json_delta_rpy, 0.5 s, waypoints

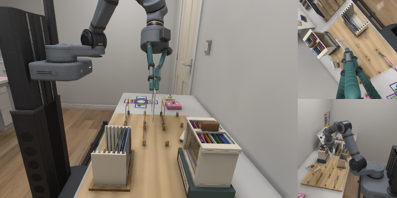R 505 -302 258, 0 -44 -90, -100 0 0, 6. Base. Camera 472 -834 398, 3 94 -33, 100 -2 4

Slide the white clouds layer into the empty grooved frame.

{"arm": {"position": {"x": -88.7, "y": -90.5, "z": -3.6}, "rotation": {"roll": 0.0, "pitch": -0.4, "yaw": -0.4}, "grip": 0.00}, "base": {"forward": -0.1, "left": -0.6, "turn_left": 0.0}}
